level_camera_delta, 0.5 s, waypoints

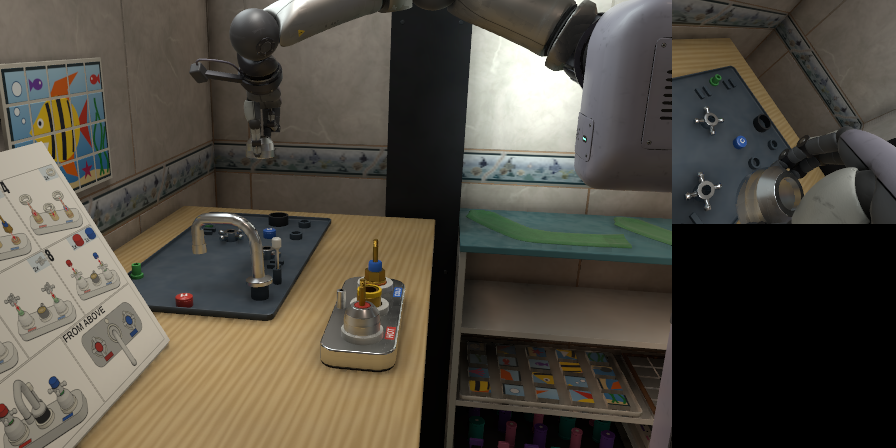R -123 178 1013, 0 100 0, 4 0 100, 39, tips 13 13 104, 20 64 105, 6 65 105, -8 36 46. Base. Camera 396, 0 29 96, 100 -1 0

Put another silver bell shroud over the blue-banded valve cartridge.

R660523391500479499485t502523495i499488498m500488497r500500500 B500500500
